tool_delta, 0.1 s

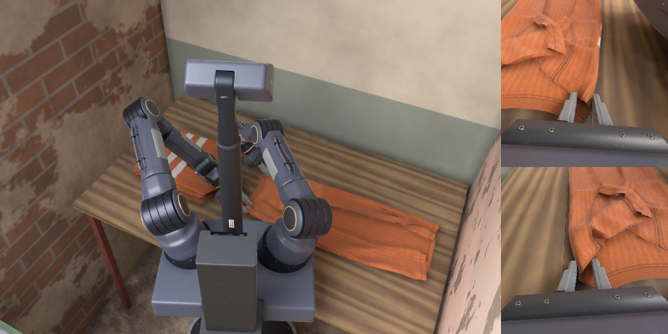R 82 1323 1283, 66 67 -34, -45 0 -89, 26. L -17 1323 1101, 67 66 -33, -45 0 -89, 26. Base. Camera 1340, 0 71 70, 100 0 0

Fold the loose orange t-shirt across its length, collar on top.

R499502502500499500497 L499498502499499499497 B500500500
